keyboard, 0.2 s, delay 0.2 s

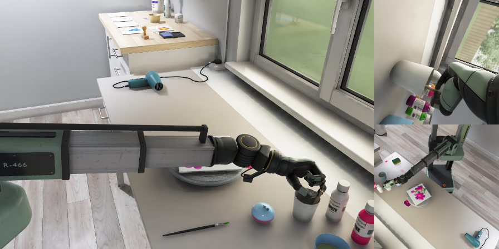R 358 577 624, 54 32 -78, 83 0 56, 0, tips 17 35 106, 19 54 108, 6 45 63, -10 42 56. Camera 677, 0 50 87, 100 0 0

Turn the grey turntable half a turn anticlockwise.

> z12 thumb 0 -1 1 index 0 2 0 middle 0 0 4 ring 0 0 4
